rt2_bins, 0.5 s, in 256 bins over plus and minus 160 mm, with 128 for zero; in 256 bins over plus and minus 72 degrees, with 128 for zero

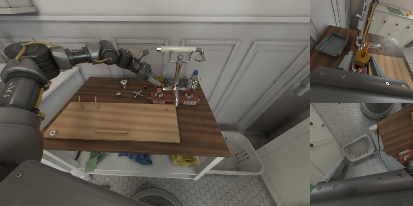R 472 -359 272, 0 0 -100, 0 100 0, 110. L 624 141 131, 14 -83 -54, -99 -17 0, 51. Base. Head 16 44. Camera 129 24 457, 69 20 -70, 28 -96 0

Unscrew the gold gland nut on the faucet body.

0 128 128 128 128 128 128 0 129 129 129 127 128 72 207 128 128 128 128 128
